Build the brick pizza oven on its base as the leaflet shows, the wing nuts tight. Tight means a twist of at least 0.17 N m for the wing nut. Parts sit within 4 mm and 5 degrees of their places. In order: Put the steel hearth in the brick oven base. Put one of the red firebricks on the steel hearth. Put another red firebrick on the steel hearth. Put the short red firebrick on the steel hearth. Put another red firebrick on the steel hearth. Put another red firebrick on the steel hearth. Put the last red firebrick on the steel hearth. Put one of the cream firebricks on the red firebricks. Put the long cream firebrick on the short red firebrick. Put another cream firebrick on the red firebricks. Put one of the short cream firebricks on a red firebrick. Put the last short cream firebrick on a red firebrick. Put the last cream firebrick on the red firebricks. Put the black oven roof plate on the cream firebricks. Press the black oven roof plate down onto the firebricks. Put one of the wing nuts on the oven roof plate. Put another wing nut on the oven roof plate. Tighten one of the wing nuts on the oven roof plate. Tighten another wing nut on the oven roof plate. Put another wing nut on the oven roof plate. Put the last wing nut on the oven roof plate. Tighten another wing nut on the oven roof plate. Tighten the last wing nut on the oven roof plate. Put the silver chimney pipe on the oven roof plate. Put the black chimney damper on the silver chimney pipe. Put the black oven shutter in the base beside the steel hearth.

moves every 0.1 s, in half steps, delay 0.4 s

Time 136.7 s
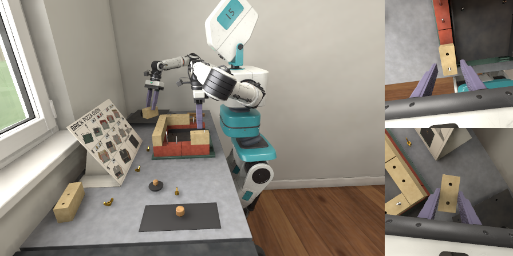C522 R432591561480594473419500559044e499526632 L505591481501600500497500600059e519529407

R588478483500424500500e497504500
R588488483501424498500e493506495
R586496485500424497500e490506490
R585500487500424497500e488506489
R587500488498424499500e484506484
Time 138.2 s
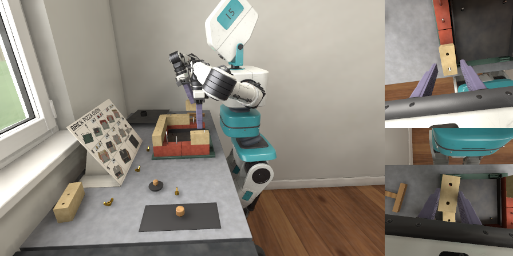C522 R500580550534594497490500400043e494527625 L505591480501600500497500600059e519529407

hold
R500498500
hold
R500502500501500498500
R500504500
R498504499
R498504499
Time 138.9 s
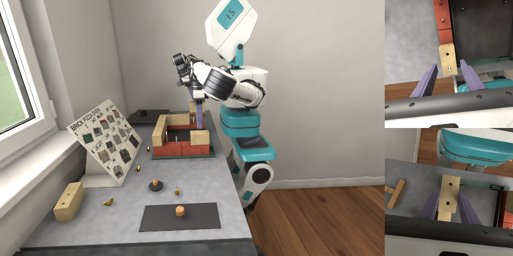C522 R504582549534594500502500400043e492528623 L505591481501600500497500600059e519529407

R500506500
R502508501
R500508500
R500510500
R500510500
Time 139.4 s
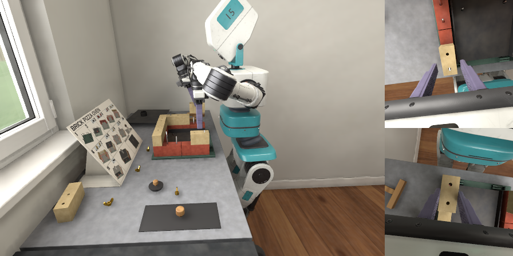C522 R503584549534594501502500400043e492529622 L505591481501600500497500600059e519529407

R500508500
R500508500
R500508500
R500508500
R500508500
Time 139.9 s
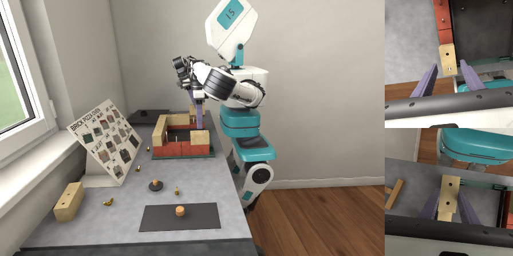C522 R503587549534594501502500400043e492530623 L505591481501600500497500600059e519529407

R500508500
R500508500
R500508500
R500508500
R500504500
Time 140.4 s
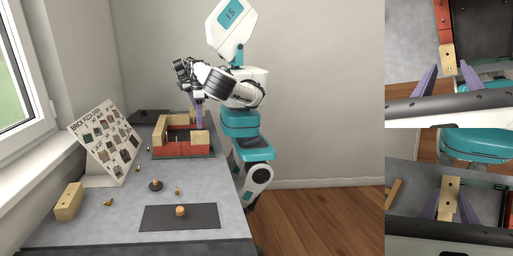C522 R503590549534594501502500400043e491532623 L505591481501600500497500600059e519529407

hold
hold
R500510500
R500524500e498506499
R500536500e497510498
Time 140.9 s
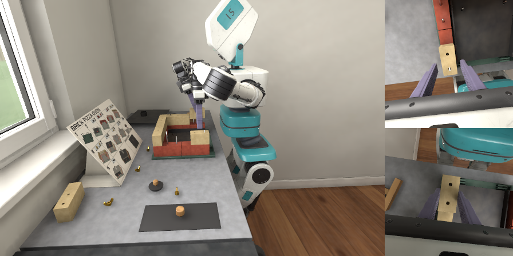C522 R503592549534594501502500400043e491533623 L505591481501600500497500600059e519529407

R500538500
R500526500
R500514500500500500515
hold
hold
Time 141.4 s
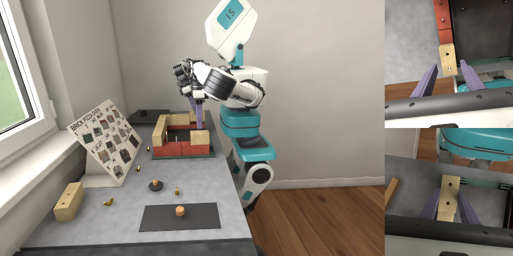C522 R503598549534594501502500400043e490535623 L505591481501600500497500600059e519529407

hold
hold
hold
R500488500
R500476500
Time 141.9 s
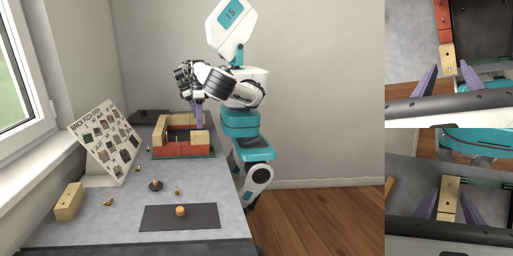C522 R503602549534594501502500400058e490537623 L505591481501600500497500600059e519529407

R500464500
R500458500
R500462500
R500470500
R500484500
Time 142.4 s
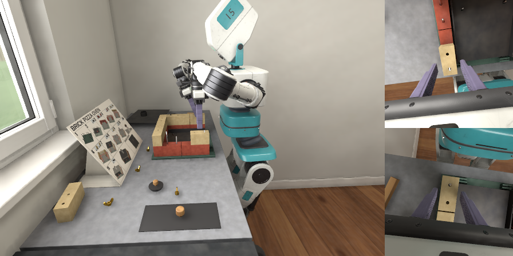C522 R503598549534594501502500400058e490536623 L505591481501600500497500600059e519529407

hold
hold
B499500501
B495500505
B488500514
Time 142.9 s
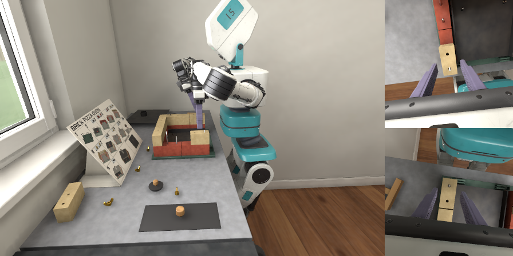C522 R503590549534594501502500400058e491532623 L505591481501600500497500600059e519529407

B480500526
L504500498 B471499537
B463498546
R503498500 B456498554
L503498500 B451497561
R501500498 B446497567
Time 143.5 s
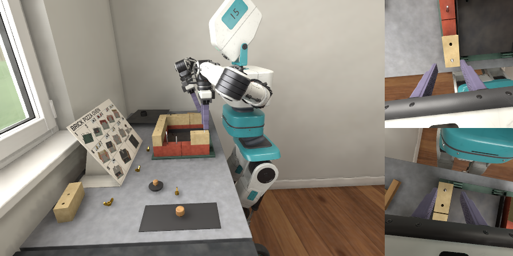C522 R509591546535594503508500400058e492532620 L514591477501600500491500600059e529529405

B443496572
B440496575
B438496577
B438496577
B439495576
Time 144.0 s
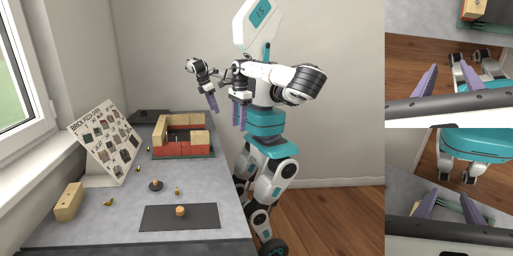C522 R533590534533594511530500405058e499532603 L554591469501600500469500595059e582529402

B441495574
B445496570
B449497564
B455498557
B461498549
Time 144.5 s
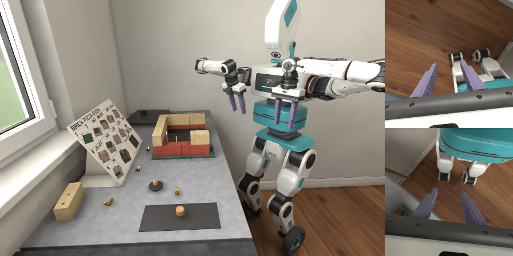C522 R566590529528594520557500418058e514532585 L606591472500600500443500582059e652529417

B468499540
B476499531
B484500521
L497502498 B492500510
R497500500 L496500499 B501500503
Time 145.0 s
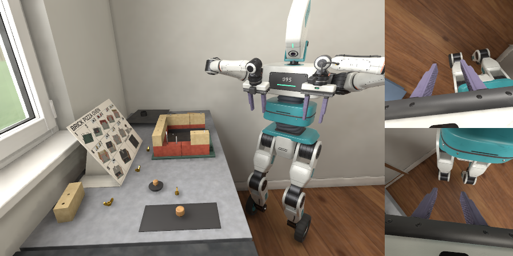C522 R592590531523594526574500432058e529532574 L643591485500600500426500567059e702529442

L496500499 B509500503
B516500507
B522500511
B529501514
B535501517
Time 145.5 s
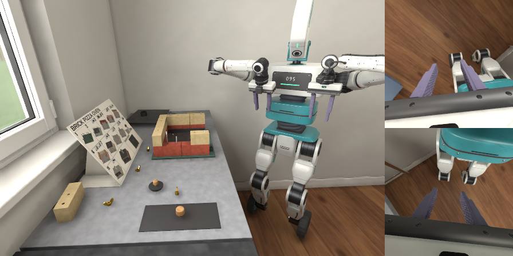C522 R597590532522594527577500437058e533532571 L650590489500600500422500563059e715529452

B541501520
L501500498 B547501523
B553501526
B557501528
B561502530
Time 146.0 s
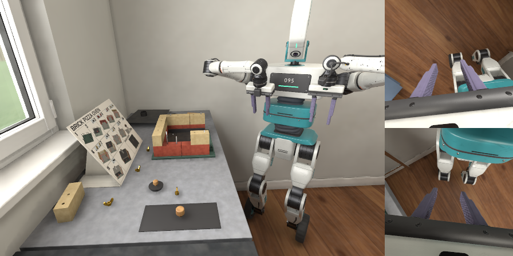C522 R589590517520594528580500441058e525532555 L645591476501600500419500559059e712529444

R501500498 B565502531
B567502532
B569502533
B570502534
B571502535
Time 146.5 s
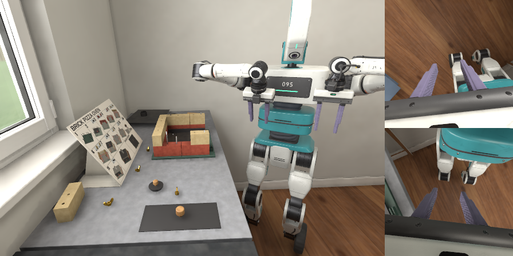C522 R577590485517594530586500449058e510532517 L637590450501600500413500550059e707529426

B571503535
B570503534
B567502533
B565501531
B562501530
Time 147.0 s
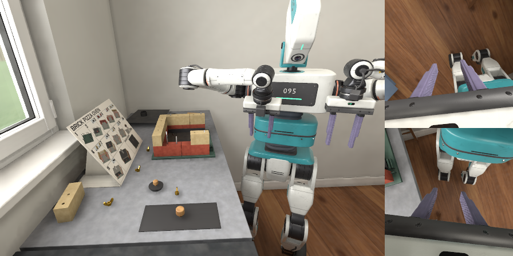C522 R567590443513594532592500461058e496532467 L630591417500600500408500538059e703529402

B559502528
B554502526
B549501524
B544501522
L499500502 B538501518
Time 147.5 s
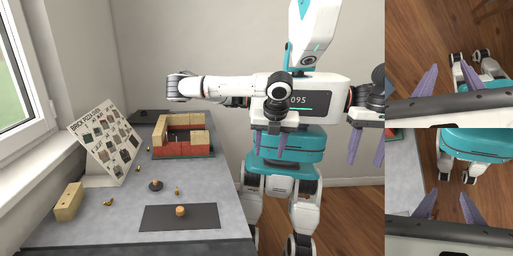C522 R562590403509594533596500473058e488532417 L628591385501600500404500527059e702529379

R499500502 B531500515
B524500512
B518500509
B511500505
hold
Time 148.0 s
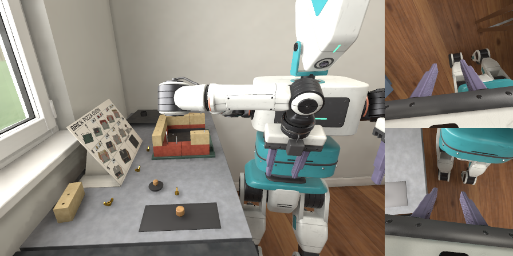C522 R562590376506594534598500481058e487532382 L629591363500600501402500519059e704529362

hold
hold
hold
hold
hold
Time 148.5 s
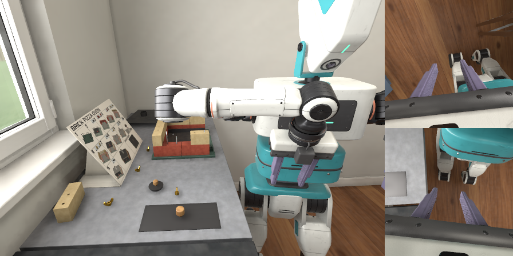C522 R562590369506594534599500483058e487533371 L630591357500600501401500516059e704529357

R497500500
R487502501500506500500
R472502505497514500500
R447504509497526500500
R423506512496538502500
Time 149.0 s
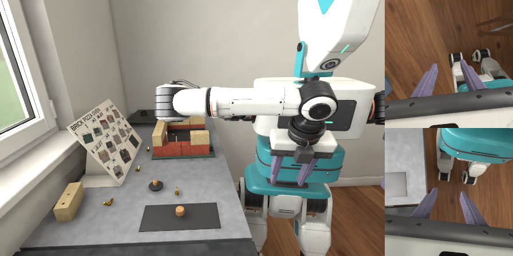C522 R562590369506594534599500483058e487532371 L630591357500600500401500516059e704529357

R400508513495548504500
R388508514493554503500e414526633
R382510515495556504500e430528641
R381510516495556507500
R379508515497556508500
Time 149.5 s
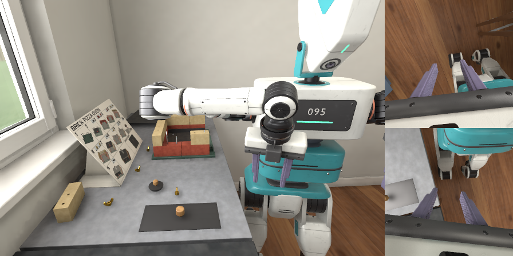C522 R547592371512595529592500460058e475535382 L630591357500600501401500516059e704529357

R378508514497556508500
R376510516497556508500
R376510516499556509500
R376510516499556509500
R375508514500556510500
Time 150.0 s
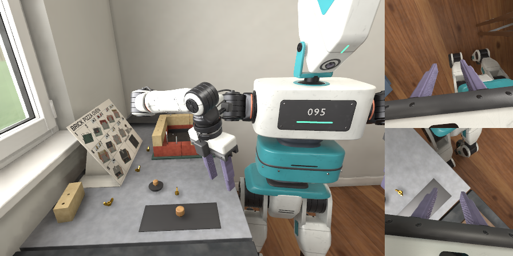C522 R515594375521597514558499418058e457545420 L630591357500600501401500516059e704529357

R374508516500558510500
R373510513500558510500e513520544
R374510516502556511500e509514529
R374508516503556510500e506506516
R374508516503558510500e502504504
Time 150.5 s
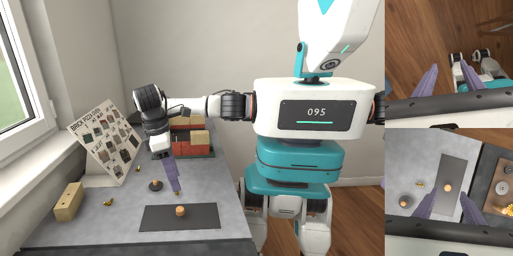C522 R481597379520598501507500400058e458555447 L630591357500600500401500516059e704529357

R371508517503558510500
R371508517506556509500
R374508516506556509500
R374508516506558509500
R372508518506558509500
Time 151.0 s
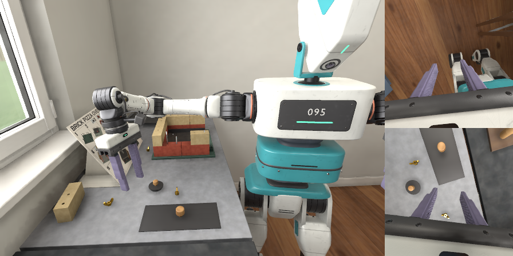C522 R447599384512599494453501412058e460558455 L630591357500600500401500516059e704529357

R372510518507556507500
R378512517507554507500
R396514512505546506500
R417516510505536506500
R443514504504524505500
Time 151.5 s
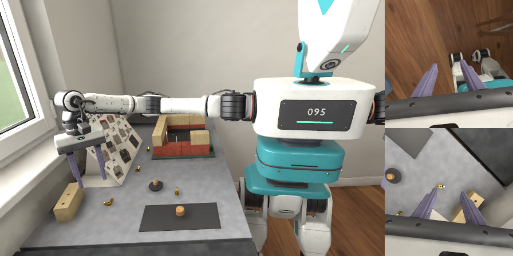C522 R412602390504600496414501449058e458555448 L630591357500600500401500516059e704529357

R468512500502514504500
R485506497
hold
hold
R498500499502500501500
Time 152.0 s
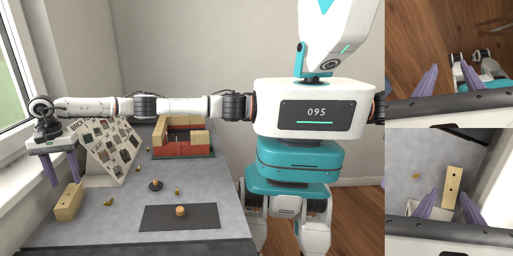C522 R390606393501600499402501482058e456550427 L630591357500600500401500516059e704529357

hold
hold
R502510501
R502522501
R502536501
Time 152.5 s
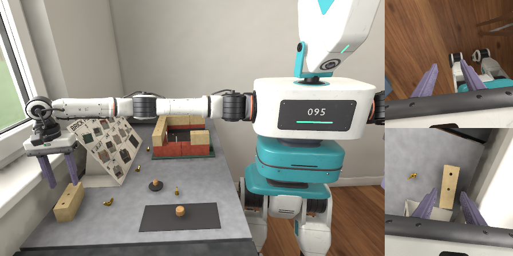C522 R389606393500600500401500483058e456549424 L630591357500600500401500516059e704529357

R500544500
R502544501
R502538501
R500526500
R498514499
